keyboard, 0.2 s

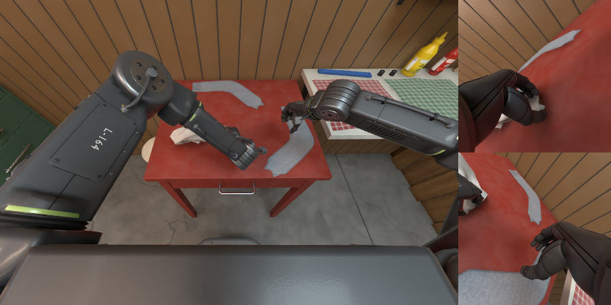R 202 421 381, 0 100 0, -26 0 97, 39, tips 13 13 105, 17 66 106, 3 65 105, -10 66 102, -23 68 92. L 13 533 397, -9 94 33, 25 34 -91, 32, tips 13 -20 104, 18 -63 105, 4 -65 105, -10 -63 102, -23 -64 92. Base. Head 0 57. Camera 1353, 0 84 54, 100 0 0

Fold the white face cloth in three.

L> a1 f1 w2 x15 thumb 0 -7 -2 index 0 5 -1 middle 0 4 -1 ring 0 4 0 little 0 3 0
